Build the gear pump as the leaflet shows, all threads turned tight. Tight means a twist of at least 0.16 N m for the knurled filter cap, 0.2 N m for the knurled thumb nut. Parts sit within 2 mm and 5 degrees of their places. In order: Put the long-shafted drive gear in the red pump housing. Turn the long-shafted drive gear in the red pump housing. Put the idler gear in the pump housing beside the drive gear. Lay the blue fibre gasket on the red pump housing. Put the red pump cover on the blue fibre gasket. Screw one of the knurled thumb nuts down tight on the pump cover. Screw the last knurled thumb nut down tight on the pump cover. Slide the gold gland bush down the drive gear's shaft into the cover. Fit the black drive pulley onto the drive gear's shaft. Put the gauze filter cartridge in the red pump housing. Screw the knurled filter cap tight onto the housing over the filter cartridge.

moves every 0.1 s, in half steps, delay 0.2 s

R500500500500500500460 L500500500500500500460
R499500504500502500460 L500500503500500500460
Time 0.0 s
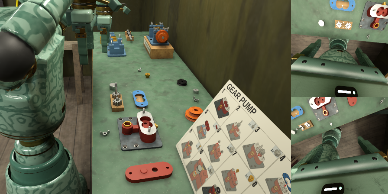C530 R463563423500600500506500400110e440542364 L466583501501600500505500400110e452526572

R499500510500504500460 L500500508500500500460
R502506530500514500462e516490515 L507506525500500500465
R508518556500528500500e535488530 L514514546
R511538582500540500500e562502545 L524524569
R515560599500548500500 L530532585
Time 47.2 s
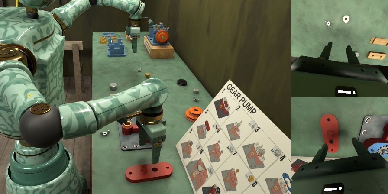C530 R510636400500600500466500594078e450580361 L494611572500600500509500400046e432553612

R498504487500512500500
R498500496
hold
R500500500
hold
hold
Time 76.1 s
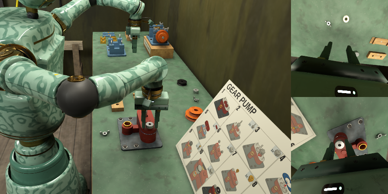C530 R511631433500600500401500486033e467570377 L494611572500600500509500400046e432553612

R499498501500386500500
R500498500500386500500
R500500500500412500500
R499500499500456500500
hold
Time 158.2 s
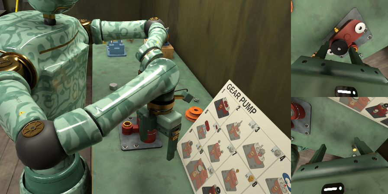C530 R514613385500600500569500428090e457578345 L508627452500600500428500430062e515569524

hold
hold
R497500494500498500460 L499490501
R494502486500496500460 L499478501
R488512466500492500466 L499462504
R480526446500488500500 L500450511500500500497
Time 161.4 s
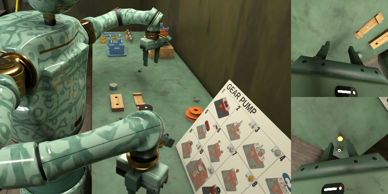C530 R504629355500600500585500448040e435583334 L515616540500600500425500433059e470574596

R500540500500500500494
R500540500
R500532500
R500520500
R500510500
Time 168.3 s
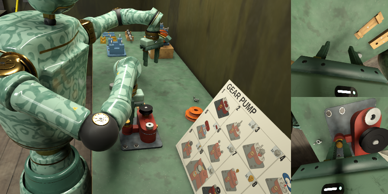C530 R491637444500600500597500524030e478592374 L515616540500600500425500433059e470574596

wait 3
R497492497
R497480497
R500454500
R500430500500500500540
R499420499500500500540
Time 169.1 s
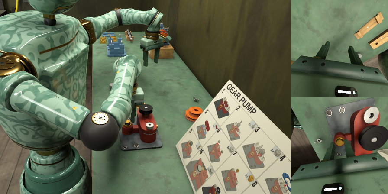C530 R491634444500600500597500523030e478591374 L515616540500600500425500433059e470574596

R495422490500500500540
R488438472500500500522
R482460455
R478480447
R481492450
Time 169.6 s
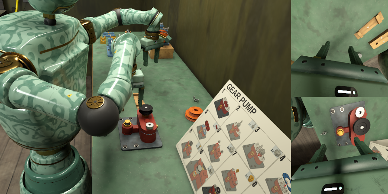C530 R489615439500600501597499523090e477578369 L515616540500600500425500433059e470574596

R486498465
R492500482499500501500
R496500493
hold
hold
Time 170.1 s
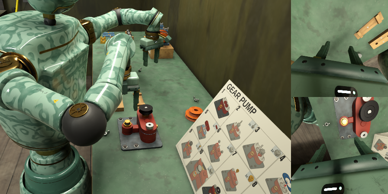C530 R486614431500600500597500524090e473578362 L515616540500600500425500433059e470574596

hold
B497498500
B488494500
B476487500
L493496499500500500500 B464481499
B456476499
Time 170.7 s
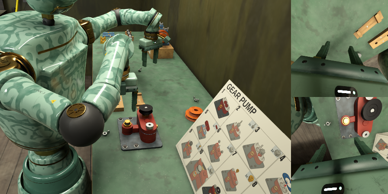C530 R481614430499600500597501523090e467578361 L511617539500600500425500433059e465574595

B451474499
B450473499
L497498500 B452475499
B458477499
B468482499
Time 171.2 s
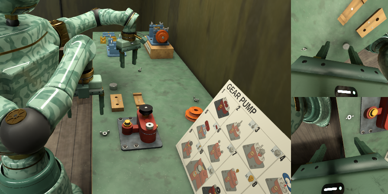C530 R453614422500600500597500523090e440577353 L482616531500600500425500434059e438574587

B480489500
hold
hold
hold
hold
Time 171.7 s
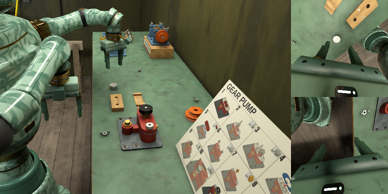C530 R442614419500600500597500523090e429578350 L472616529500600500425500434059e427574585

hold
hold
hold
L493506507
L486516515
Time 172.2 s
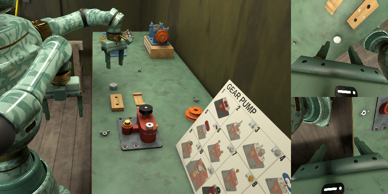C530 R442614419500600500597500523090e429577351 L472616528500600500425500434059e428574585

L482538522
L482556522
L488564516
L495562506
L499550501
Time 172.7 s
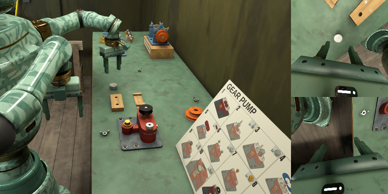C530 R442614419500600500597500523090e429578351 L469627533500600500425500434059e421577588

L499536499
L499520501
L497510500
hold
hold
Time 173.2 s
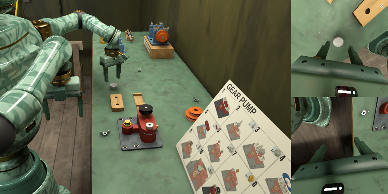C530 R442614419500600500597500523090e429578351 L469636533500600500425500434059e420577588

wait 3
L503506503
L506514503
L504528504
L503538503
L501538501
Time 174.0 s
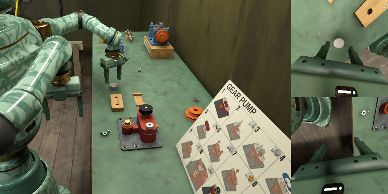C530 R442614419500600500597500523090e429578351 L470640534500600500425500434059e421578587

L500530500
L500518500
L497508500
hold
L500500500
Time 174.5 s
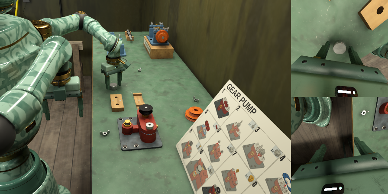C530 R442614419500600500597500523090e429578351 L470647534500600500425500434059e422579587

L500500500500500500460
L500500500500500500460
L497498500500500500460
L499498501500500500490
L500498500500500500490
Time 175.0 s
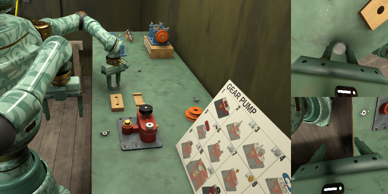C530 R442614419500600500597500523090e429578351 L470647534500600500425500434039e422579587

L500498500500500500490
hold
hold
hold
L499500499
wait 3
L499490499
L501480496500498500500
L505456480500488500500
L510434460500478500500
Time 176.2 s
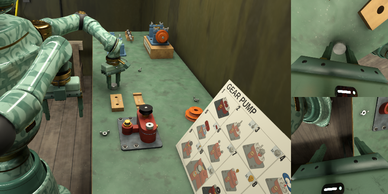C530 R442614419500600500597500523090e429578351 L470646534500600500425500434039e422579587

L517428431500464500500
L522436409500452500500e585480459
L526456396500446500500
L528474394500442500500
L525490392500440500500
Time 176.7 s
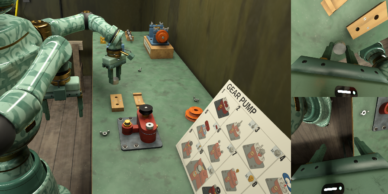C530 R442614419500600500597500523090e429578351 L473632520500600500444500417039e434576582

L525496392500440500500
L527500389499440499500
L529500390499442499500
L527500392499442499500
L526500390499442499500
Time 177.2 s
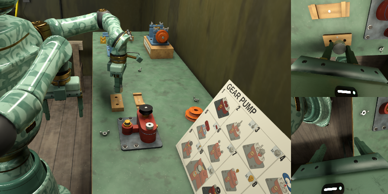C530 R442614419500600500597500523090e429578351 L481628488500600500500500400039e461568555

L526500390499440499500
L527498392500440497500
L526500396500444497500
L524500404499450499500
L520502426499460499500
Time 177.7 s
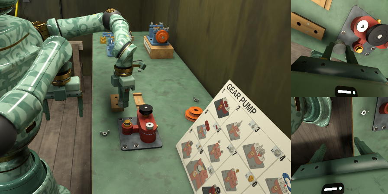C530 R442614419500600500597500523090e429578351 L488628460500600501551501414039e471562526

L515504446499470499500
L509506467499482499500
L504504484497490500500
L501502496
hold
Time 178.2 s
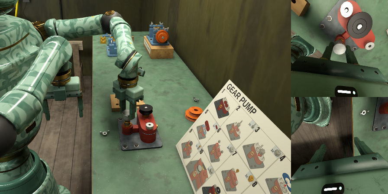C530 R442614419500600500597500523090e429578351 L492629444500600501573501431039e472562513

hold
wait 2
L497500503
L497500506
L499504504
L499510501
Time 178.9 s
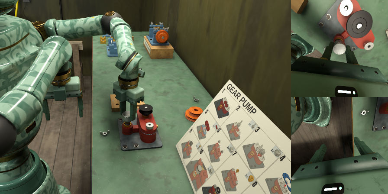C530 R442614419500600500597500523090e429578351 L492629444500600500573500432039e472562513

L497516500
L497520500
L500520500
L500518500
L499512501
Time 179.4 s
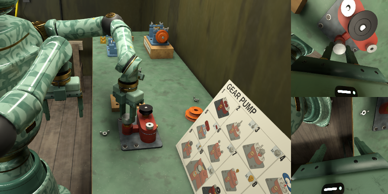C530 R442614419500600500597500523090e429578351 L491634444500600500573500432039e472565513

L497506500
hold
hold
L499506499500544500500
L499506499500588500500
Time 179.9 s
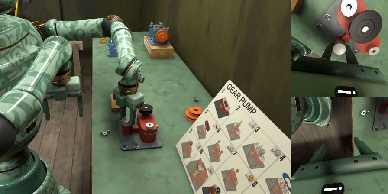C530 R442614419500600500597500523090e429578351 L492635445500600500573500432039e472566513

L497506500500606500500
L497506500499608501500
L497504500499610501500
L497504500499608501500
L499504501500608500500
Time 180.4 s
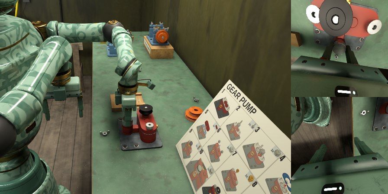C530 R442614419500600500597500523090e429578351 L492635444500600500493500400039e473573515

L499504501500608500500e499540501
L499504501500608500500
L499504501499610501500
L499504501499608501500
L500504503500608500500
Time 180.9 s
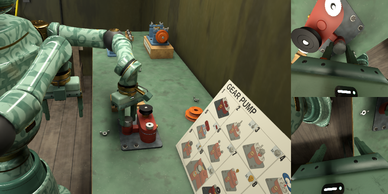C530 R442614419500600500597500523090e429578351 L491635444500600500413500451039e473582515

L500502503500610500500
L500502503500608500500
L500502503500608500500
L500502503500610500500e494536495
L503502503500610500500
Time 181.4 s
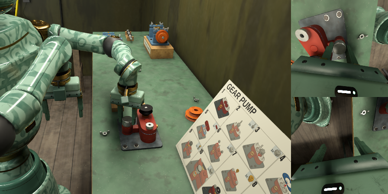C530 R442614419500600500597500523090e429578351 L491636444500600499411500545039e472589514

L503502503500608500500
L503502503500606500500
L503502503500608500500e491534489
L504500501500610500500
L504500501500608500500
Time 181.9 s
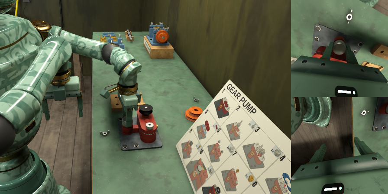C530 R442614419500600500597500523090e429577351 L491636444499600500488500599039e470597513

L503500500499608499500
L503500500499608499500e494518495
L503500500499610499500e499506499
L503500500499610499500
L503500500500608500500e499506499
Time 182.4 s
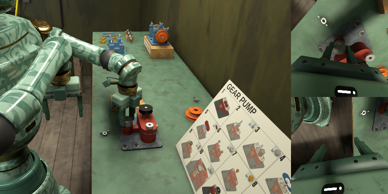C530 R442614419500600500597500523090e429577351 L491636445500600500576500565039e469602511

L501500499500600500500e501496501
L501500499499566501500
hold
hold
hold
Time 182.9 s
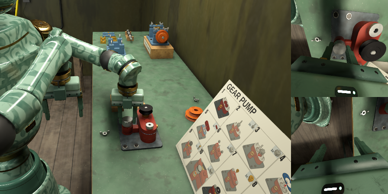C530 R442614419500600500597500523090e429577351 L491636445500600500600500502039e469602511

L501500499500500500510
L501500499500500500507
hold
hold
L499498501500476500500
L500498500500432500500
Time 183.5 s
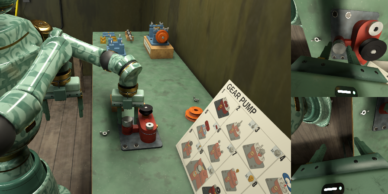C530 R442614419500600500597500523090e429578351 L492636444500600500600500502046e469602510

L500498500500398500500
L497498500499388499500
L497500500499388499500
L499500501500386500500
L500498500500386500500
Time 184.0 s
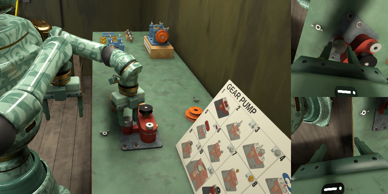C530 R442614419500600500597500523090e429577351 L491636444500600500573500569046e471595513

L499498501500386500500
L499498501500386500500
L499498501500386500500
L499498499500388500500
L499500499501386501500
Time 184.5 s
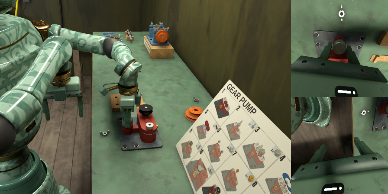C530 R442614419500600500597500523090e429578351 L492636445500600500477501597046e472586515

L499500501501386501500e501476499
L499498501501388499500
L499498501501386499500
L499498499500386500500
L499498499500388500500
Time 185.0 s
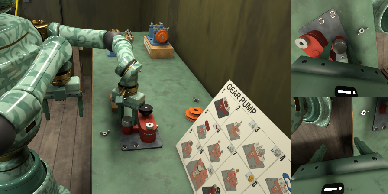C530 R442614419500600500597500523090e429577351 L492636445500600500404500529046e473578515

L499498501500388500500
L499498501500386500500
L499498501500386500500
L499498499501386499500
L499498499500386500500
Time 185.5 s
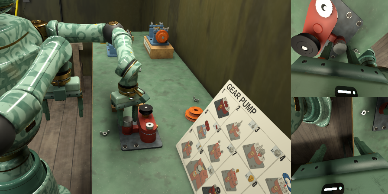C530 R442614419500600500597500523090e429577351 L492636445500600500427500432046e473570514

L500498500500386500500
L499500501500388500500
L499500501500412500500
L499498501500456500500
hold
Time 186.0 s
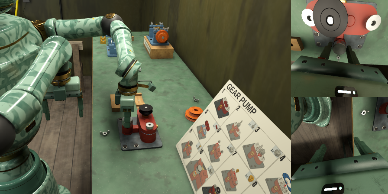C530 R442614419500600500597500523090e429577351 L491636444500600500520500402046e471562512

L500498500500500500500
L499500499500500500460
L497500500500500500460
L499500501500500500461
hold
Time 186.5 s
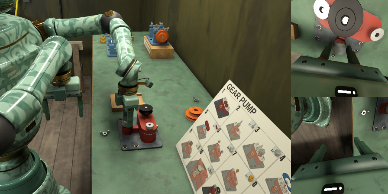C530 R442614419500600500597500523090e429577351 L492636444500600500531500405038e471561512

L499500501500526500500
L499500501500570500500
L499500501500602500500
L499500501500612500500
L499500501500614500500
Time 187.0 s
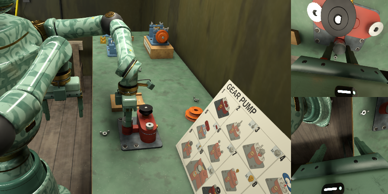C530 R442614419500600500597500523090e429577351 L492636444500600500499500400038e472565513

L499500501499614501500
L499500501499614501500
L499500501499614501500
L499500501499614501500
L500500503499614501500
